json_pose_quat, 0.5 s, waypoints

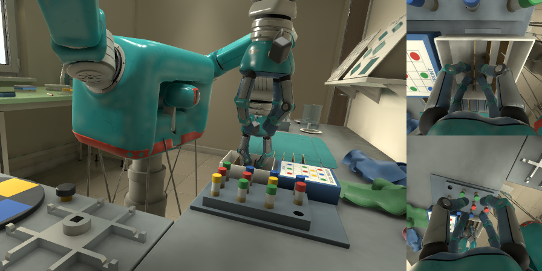R 416 -248 186, 0 0 -100, -92 39 0, 31, tips 0 -22 123, 22 0 123, 0 22 123, -22 0 123. L 367 -37 52, 1 1 -100, -60 -80 -1, 20, tips 0 17 123, 17 0 123, 0 -17 123, -17 0 123. Base. Camera 508 -655 250, -42 88 -22, 89 44 8
{"right": {"position": [0.416, -0.248, 0.186], "rotation": [0.001, -0.551, 0.835, 0.001], "gripper": 0.031, "thumb": [0.000, -0.022, 0.123], "index": [0.022, 0.000, 0.123], "middle": [0.000, 0.022, 0.123], "ring": [-0.022, 0.000, 0.123]}, "left": {"position": [0.367, -0.037, 0.052], "rotation": [0.007, -0.948, 0.318, -0.002], "gripper": 0.020, "thumb": [0.000, 0.017, 0.123], "index": [0.017, 0.000, 0.123], "middle": [0.000, -0.017, 0.123], "ring": [-0.017, 0.000, 0.123]}, "base": [0.000, 0.000, 0.000]}

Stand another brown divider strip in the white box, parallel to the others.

{"left": {"position": [0.365, 0.030, 0.082], "rotation": [0.009, -0.947, 0.322, 0.001], "gripper": 0.021, "thumb": [0.000, 0.018, 0.123], "index": [0.018, 0.000, 0.123]}}
